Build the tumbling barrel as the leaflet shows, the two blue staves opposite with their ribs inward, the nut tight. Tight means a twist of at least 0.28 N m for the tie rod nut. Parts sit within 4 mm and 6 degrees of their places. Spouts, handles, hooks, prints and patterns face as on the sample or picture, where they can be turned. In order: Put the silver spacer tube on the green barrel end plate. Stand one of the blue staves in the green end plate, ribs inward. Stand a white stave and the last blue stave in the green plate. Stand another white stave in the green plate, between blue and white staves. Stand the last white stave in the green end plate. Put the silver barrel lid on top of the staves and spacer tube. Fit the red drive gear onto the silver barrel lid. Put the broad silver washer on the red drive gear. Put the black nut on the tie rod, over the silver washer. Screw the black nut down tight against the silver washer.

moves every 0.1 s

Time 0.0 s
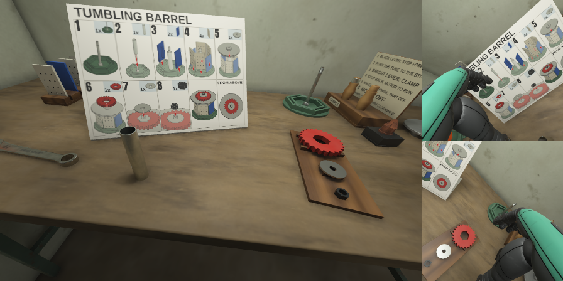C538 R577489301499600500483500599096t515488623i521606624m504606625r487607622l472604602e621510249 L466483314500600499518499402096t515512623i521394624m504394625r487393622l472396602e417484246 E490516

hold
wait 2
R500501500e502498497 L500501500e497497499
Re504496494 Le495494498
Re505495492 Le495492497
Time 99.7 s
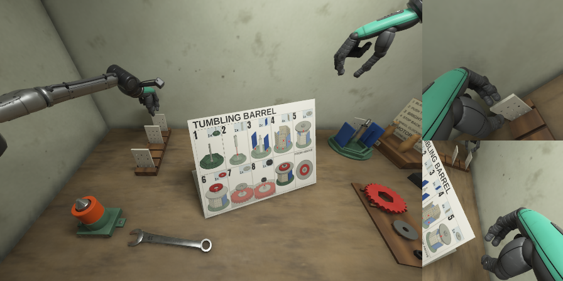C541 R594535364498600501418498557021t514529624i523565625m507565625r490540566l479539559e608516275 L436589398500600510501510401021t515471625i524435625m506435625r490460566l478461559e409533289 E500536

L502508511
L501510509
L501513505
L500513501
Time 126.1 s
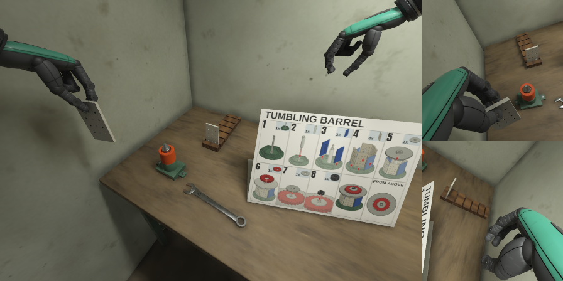C541 R587535365498600501424498565021t514529624i523565625m507565625r490540566l479539559e610516273 L430543327525597493476499403001t515463624i524446625m506447626r490457556l478458550e374530239 E500536

R459499508500518499500
R458500508501518499500e496489501
R458500508501518500500
R459501508500519501500
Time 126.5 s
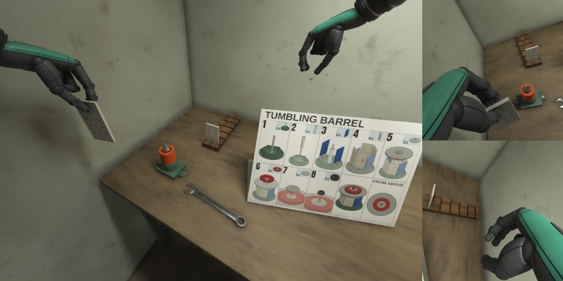C541 R567535369499600501447499585021t514529624i523565625m507565625r490540566l479539559e608513274 L430543327525597493476499403001t515463624i524446625m506447626r490457556l478458550e374530239 E500536

R459504509500519500500
R458507509500519500500
R458511509500519500500e479487513
R459514509500518500500e476487514
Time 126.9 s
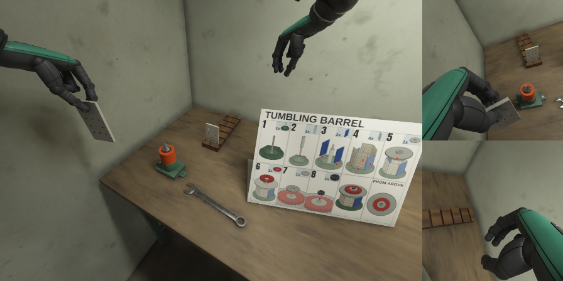C541 R549538373499600501473499596021t514529624i523565625m507565625r490540566l479539559e600508279 L430543327525597493476499403001t515463624i524446625m506447626r490457556l478458550e374530239 E500536

R459517509501518500500e473490516
R458522508500519500500e469494518
R459527508500519500500e465496519
R459531509500519500500e461500520
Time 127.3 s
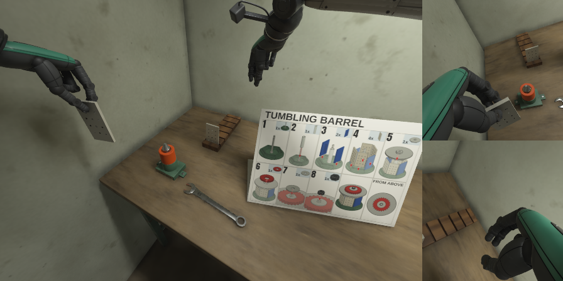C541 R533546376500600500497500600021t514529624i523565625m507565625r490540566l479539559e587505286 L430543327525597493476499403001t515463624i524446625m506447626r490457556l478458550e374530239 E500536

R459532509500518500500e457503520
R459533509500518500500
R460533508501518500500
R461533508501518500500
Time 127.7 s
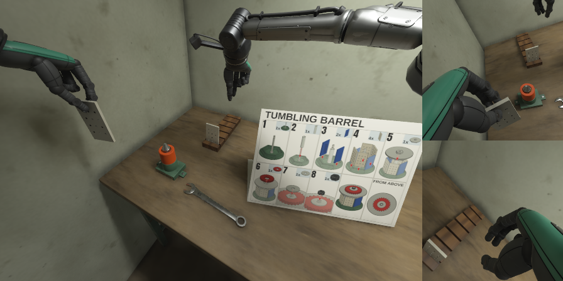C541 R513562380500600500528500596021t514529624i523565625m507565625r490540566l479539559e567508294 L430543327525597493476499403001t515463624i524446625m506447626r490457556l478458550e374530239 E500536

R467530507500518500500
R473529505500516500500
R480533504501509500500
R486537503501503500500
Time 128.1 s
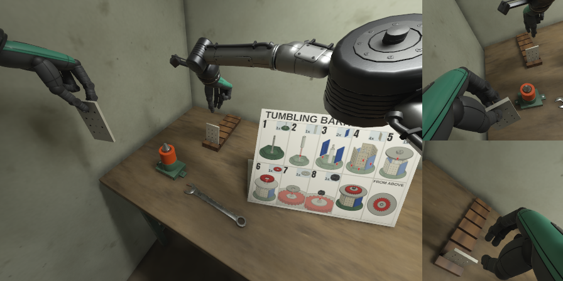C541 R501574382500600500547500588021t514529624i523565625m507565625r490540566l479539559e548518298 L430543327525597493476499403001t515463624i524446625m506447626r490457556l478458550e374530239 E500536

R494533501e494524505 Lt501485495m499509495
R499524500e502521504
R501512500
hold
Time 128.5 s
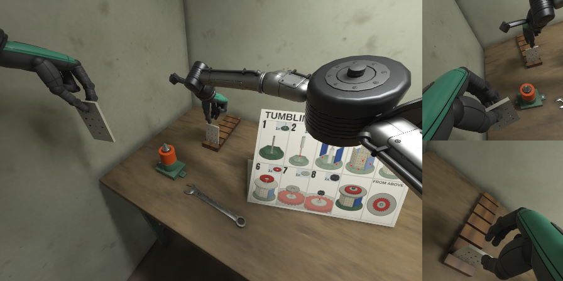C541 R498587382500600500548500588021t514529624i523565625m507565625r490540566l479539559e546527299 L430543327525597493476499403001t515463625i524446625m505447625r490457556l478458550e374530239 E500536

hold
hold
R500500500
R500504500500500501500
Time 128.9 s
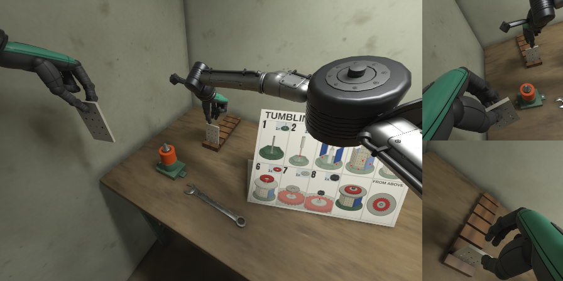C541 R499587382500600500548499588021t514529624i523565625m507565625r490540566l479539559e547527299 L430544328525597493476499403001t515463625i524446625m505447625r490457556l478458550e374530239 E500536

R500511499
R501516498500499502500
R501516499
R500514499
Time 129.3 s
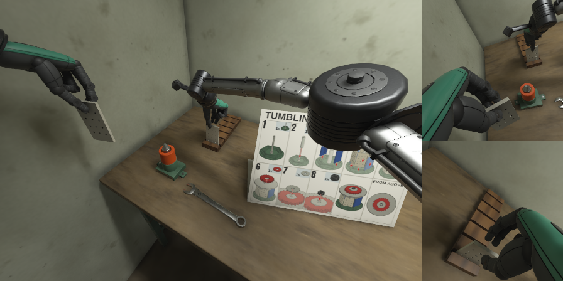C541 R499593382498600500547501588021t514529624i523565625m507565625r490540566l479539559e548529300 L430544327525597493476499403001t515463625i524446625m505447625r490457556l478458550e374530239 E500536

R499513499
R499509500
R500504500
hold
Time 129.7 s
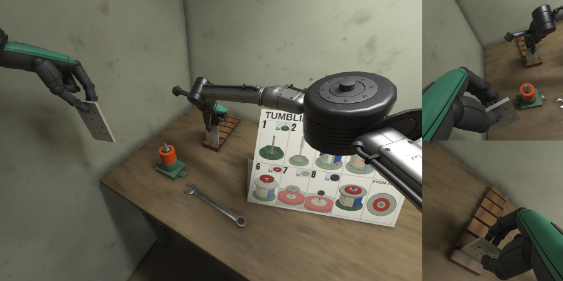C541 R498597382498600500547501588021t514529624i523565625m507565625r490540566l479539559e548532300 L430544327525597493476499403001t515463625i524446625m505448625r490457556l478458550e374530239 E500536

hold
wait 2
Rt501502500i500497500m500497500
Rt501505500i500495500m500495500
Ri500495500m500495500
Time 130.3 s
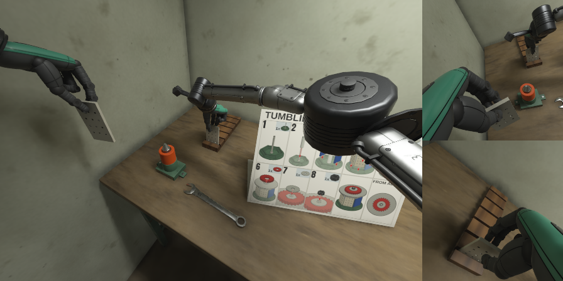C541 R498597382498600500547501588017t515531624i524563626m507562625r490540566l479539559e548532300 L430544327525597493476499403001t515463625i524446625m505447625r490457556l478458550e374530239 E500536

Rt500504500i500495500m500495500
Rt500503500i500495500m500495500
Rt500503500i500494500m500495500
Rt500503500i500494500m500495500
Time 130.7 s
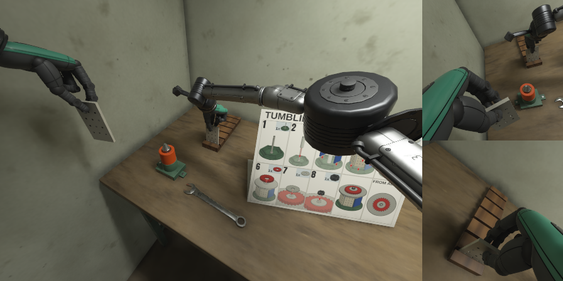C541 R498597382498600500547501588006t515535624i524556626m507556625r490540566l479539559e548532300 L430544327525597493476499403001t515463625i524446625m505448625r490457556l478458550e374530239 E500536

Rt500504501i500494500m500495500
Rt500502499i500498499m499499499
Rt501508497i499497498m499497498r500500498l500500499
Rt501514494i498495497m499495496r500500497l500500497
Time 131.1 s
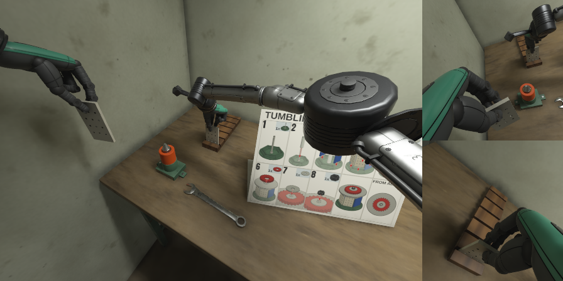C541 R498597382498600500547501588003t515536624i524554626m506554625r490540566l479539559e548532300 L430544328525597493476499403001t515463625i524446625m505448625r490457556l478458550e374530239 E500536

Rt501514495l501500497
R500497500i498493497m500493497r500500497
R500484500r500500497l501501498
R500469500l500500498
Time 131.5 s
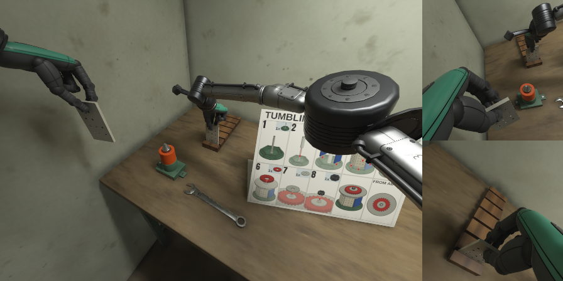C541 R499595382498600500547501588001t515537624i523553625m507554625r490540562l479539556e548530300 L430544327525597493476499403001t515463625i524446625m505447625r490457556l478458550e374530239 E500536

R500456499r500500497l500500498e501478498
R500448499l500500498e499474497
R500445499e498475496
R500448496499500500500i499493498r500501497l500501498e498478495 Lt500485495i498508497m500508496
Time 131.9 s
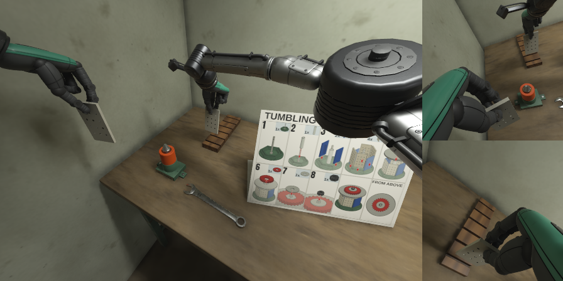C541 R498574382498600500547501588001t515537624i523553625m507553625r490540560l479540553e548521299 L430544328525597493476499403001t515463625i524446625m505448625r490457556l478458550e374530239 E500536

R504450487499497500500
R508457475500493500500
R514465463500489500500
R516473454500487500500r500501499l500501499e552476485
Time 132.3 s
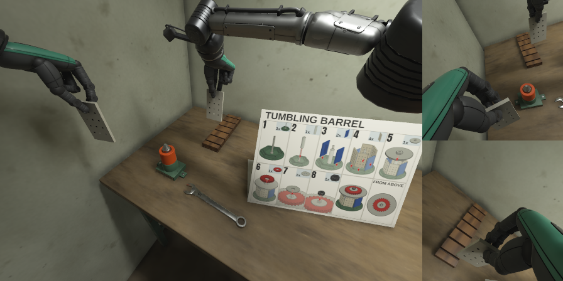C541 R502555372498600500539501592001t515537624i523553626m507553625r490541557l478540552e561509295 L430544328525597493476499403001t515463625i524447625m506447626r490457556l478458550e374530239 E500536

R516477451500486500500e550480482
R516479451499486500500e546485480
R516478452499486500500r499501499e543488478
R517479453499485499500
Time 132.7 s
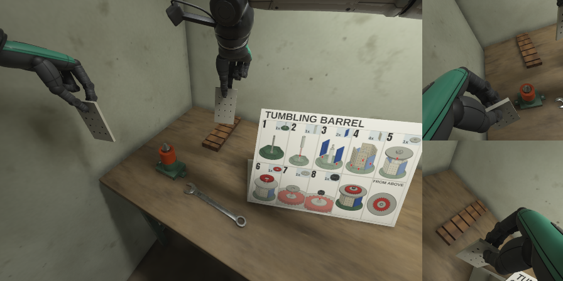C541 R509545351498600500519500598001t515537624i523553626m507553625r490542556l478541551e582502287 L430543327525597493476499403001t515463625i524447625m506447626r490457556l478458550e374530239 E500536

R521478456499484499500
R525479460499482500500
R528480467499481500500
R530482474499481500500
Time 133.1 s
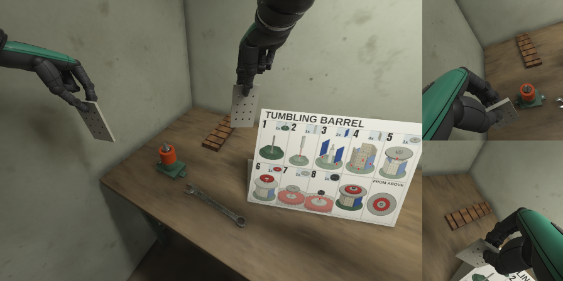C541 R519536334499600500493499600001t515537624i523553626m507553625r490542556l478541551e600503276 L430543327525597493476499403001t515463625i524447625m506447626r490457556l478458550e374530239 E500536

R530484481499481499500
R531485485499481499500e528513475
R531486489499481500500e524513476
R530487492499482500500
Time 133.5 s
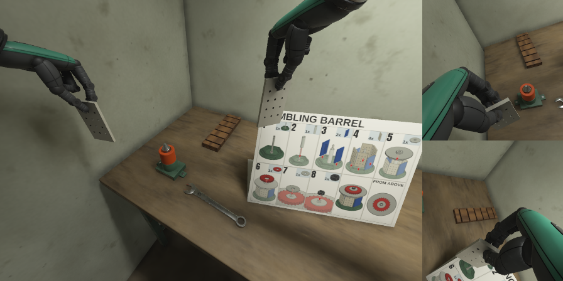C541 R533529328499600500465500594001t515537624i523553626m507553625r490542556l478541551e613509265 L430543327525597493476499403001t515463625i524447625m506447626r490457556l478458550e374530239 E500536

R526490495499485500500
R520492497499488500500
R511495498499493499500
hold
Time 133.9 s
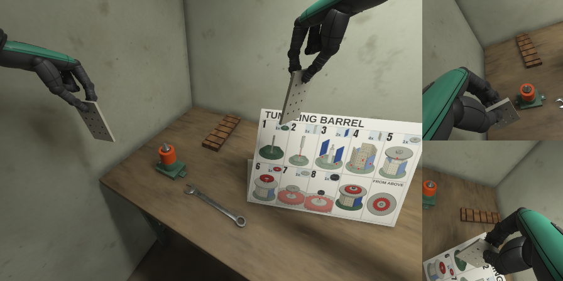C541 R542525326500600499449501586001t515537624i523553626m507553625r490542556l478541551e617513261 L430543327525597493476499403001t515463625i524447625m506447626r490457556l478458550e374530239 E500536

R500499500500500500500
hold
R500500500
B499496498
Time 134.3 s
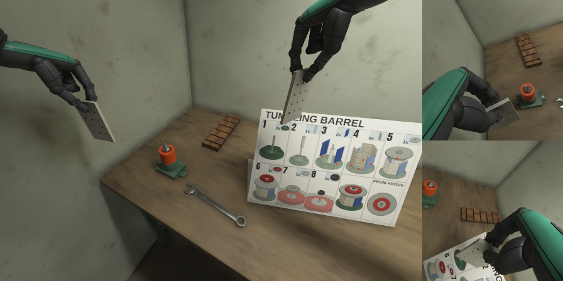C541 R542525326500600499449501586001t515537624i523553626m507553625r490542556l478541551e617513261 L430543327525597493476499403001t515463625i524447625m506447626r490457556l478458550e374530239 E500536

B497490495
B494483492
B491476489
B488469485
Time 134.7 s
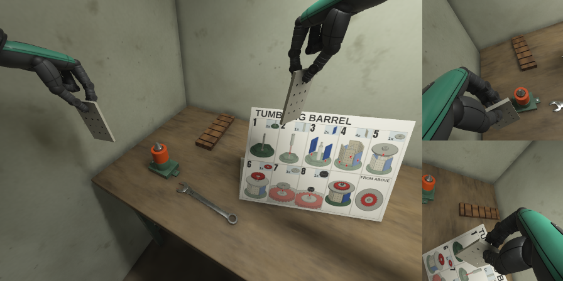C541 R542525326500600499449501586001t515537624i523553626m507553625r490542556l478541551e618513260 L430544327525596493476499403001t515463625i524447625m506447626r490457556l478458550e375530239 E500536

B487464483
B485460481
B484456479
B483453477
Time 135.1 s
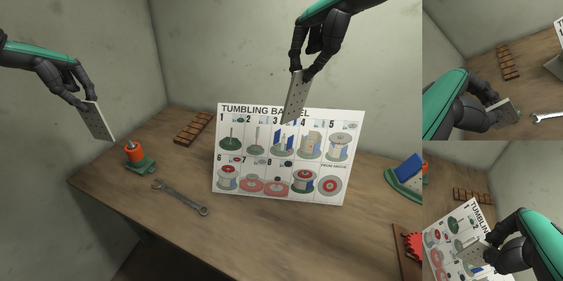C541 R542525326500600499449501586001t515537624i523553626m507553625r490542556l478541551e621513259 L430543327525597493476499403001t515463625i524447625m506447626r490457556l478458550e377530239 E500536

B482452477
B481452476
B482452476
B483453478
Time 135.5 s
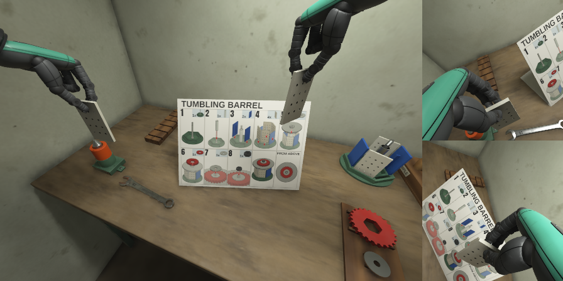C541 R542525326500600499449501586001t515537624i523553626m507553625r490542556l478541551e617513261 L430543327525597493476499403001t515463625i524447625m506447626r490457556l478458550e374530239 E500536

B484456479
B485460481
B487465483
B489470485
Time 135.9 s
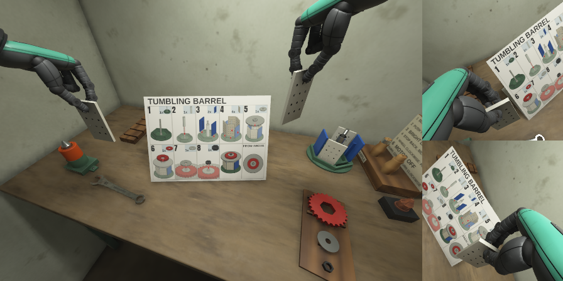C541 R542525326499600499449500586001t515537624i523553626m507553625r490542556l478541551e617513261 L430543327525597493476499403001t515463625i524447625m506447626r490457556l478458550e373530239 E500536

B491476488
B494483492
B496490495
B499495497
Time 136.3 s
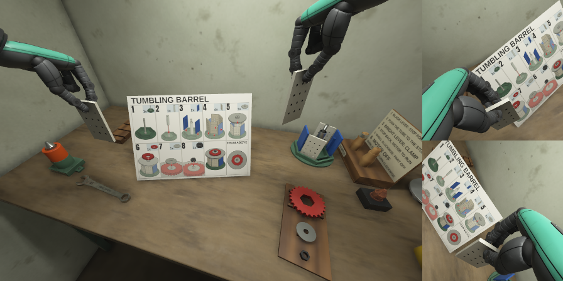C541 R542525326499600499449500586001t515537624i523553626m507553625r490542556l478541551e616513261 L430543327525597493476499403001t515463625i524447625m506447626r490457556l478458550e373530239 E500536

B500493497
B501485494
B502474489
B502465484
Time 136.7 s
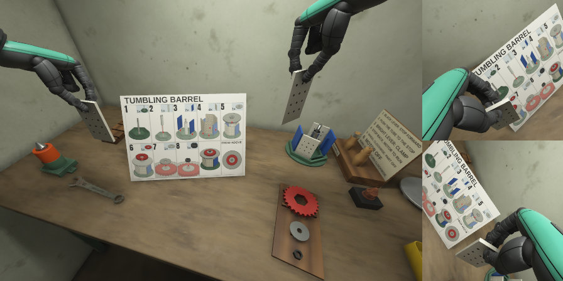C541 R542525326500600499449501586001t515537624i523553626m507553625r490542556l478541551e619513261 L430544327526596493476499403001t515463625i524447625m506447626r490457556l478458550e376530239 E500536

B502457481
B502450478
B503445476
B503443474
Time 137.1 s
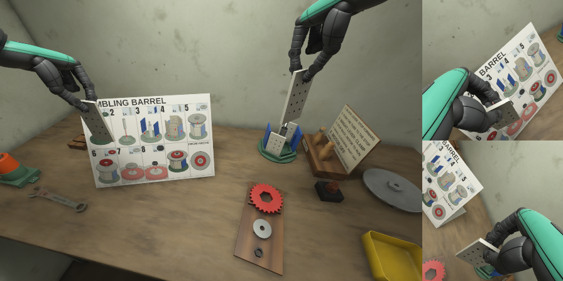C541 R542525326500600499449501586001t515537624i523553626m507553625r490542556l478541551e618513261 L430543327525597493476499403001t515463625i524447625m506447626r490457556l478458550e374530239 E500536

B503441473
Rt502513496r500501500 B503441473
B503442474
B502445475
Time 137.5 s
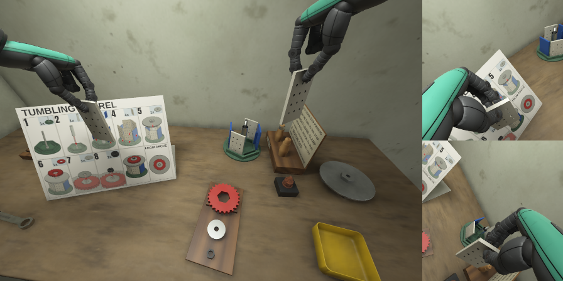C541 R542526326499600499449501586001t515537624i523553626m507553625r490543556l478541551e617513261 L430543327525597493476499403001t515463625i524447625m506447626r490457556l478458550e374530239 E500536

B502450478
B502457481
B502465484
B502474488
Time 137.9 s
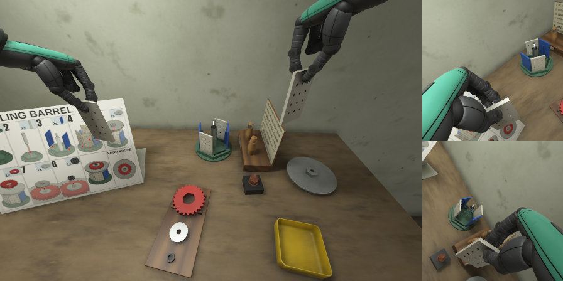C541 R542526326499600499449500586001t516537624i523553626m507553625r490543556l478541551e616513261 L430543327525597493476499403001t515463625i524447625m506447626r490457556l478458550e373530239 E500536

B501483492
hold
Lt501484494
hold
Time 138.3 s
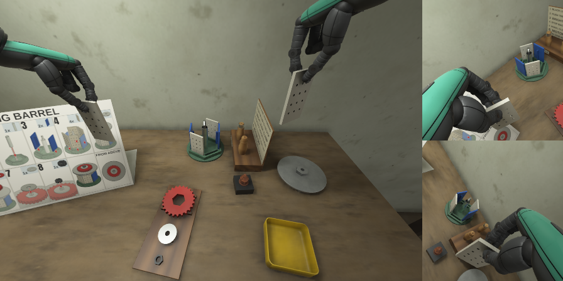C541 R542526326499600499449500586001t516537624i523553626m507553625r490543556l478541551e617513261 L430543327525597493476499403001t515463625i524447625m506447626r490457556l478458550e373530239 E500536

hold
hold
hold
hold
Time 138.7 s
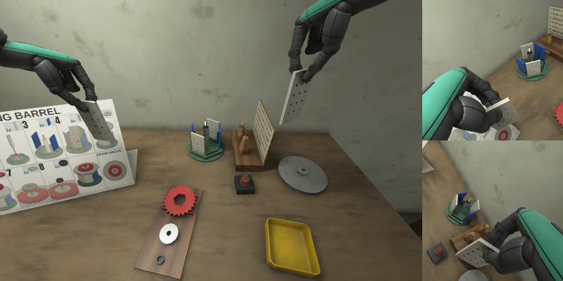C541 R542525326500600499449501586001t516537624i523553626m507553625r490543556l478541551e617513261 L430543327525597493476499403001t515463624i524447625m506447626r490457556l478458550e374530239 E500536

hold
hold
hold
L509502510500497500500
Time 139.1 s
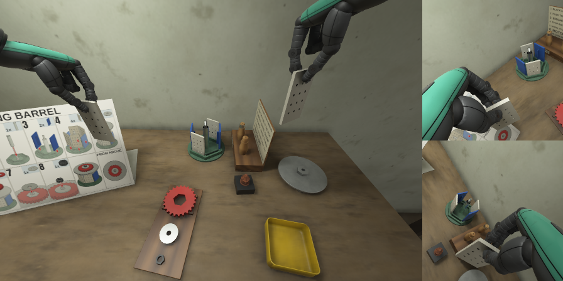C541 R542525326500600499449501586001t516537624i523553626m507553625r490543556l478541551e618513261 L430543327525597493476499403001t515463624i524447625m506447626r490457556l478458550e374530239 E500536

L518505521500493500500
L526508530500490501500
L531509536501488501500
L534510539501487500500
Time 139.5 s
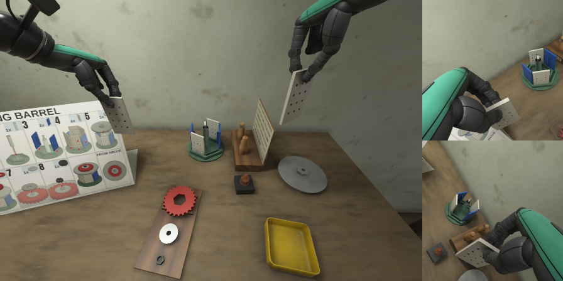C541 R542525326500600499449501586001t516537624i523553626m507553625r490543556l478541551e617513261 L440547340525597496489499401001t515463624i524447625m506447626r490457556l478458550e378527252 E500536

L535510541501486500500
L535510541501486501500e528488542
L535510541501486501500
L535509541501486500500
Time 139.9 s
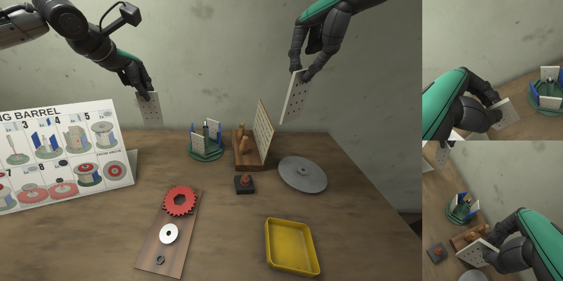C541 R542525326500600499449501586001t516537624i523553626m507553625r490543556l478541551e617513261 L452551356524597501507499400001t515463624i524447625m506447626r490457556l478458550e389523270 E500536

L535511541501486500500
L535511541501486501500
L535510541501486501500
L535510541501486501500e555495530
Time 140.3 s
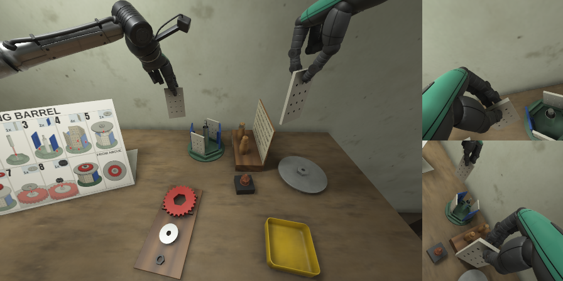C541 R542525326500600499449501586001t516537624i523553626m507553625r490543556l478541551e617513261 L467555374523597506527499404001t515463624i524447625m506447626r490457556l478458550e409522287 E500536

L535512540502486501500
L531517535502487500500
L525528527501489500500
L514540516
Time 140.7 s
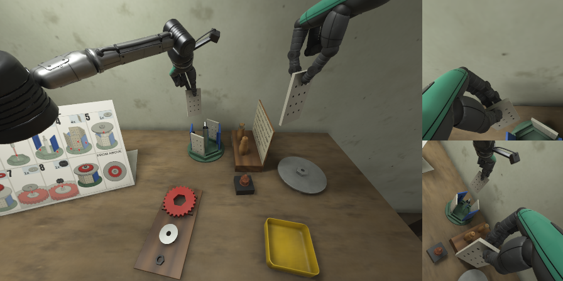C541 R542526326500600499449501586001t516537624i523553626m507553625r490543556l478541551e617513261 L481563391520597510545500411001t515463624i524447625m506447626r490457556l478458550e432524296 E500536

L505550505501498500500
L500550500e498520502
L500544498e498516501
L501533498e500513501
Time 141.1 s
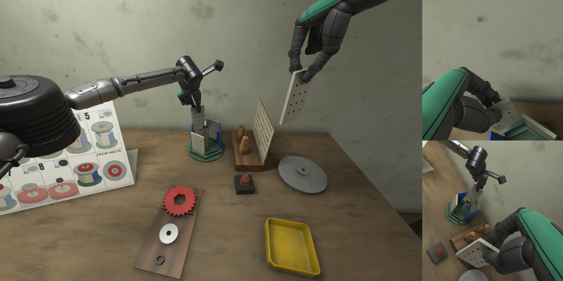C541 R542525326500600499449501586001t516537624i523553626m507553625r490543556l478541551e618513261 L484585393520597512548501412001t515463624i524447625m506447626r490457556l478458550e434533298 E500536

L501521499
L500510499
hold
L499499500
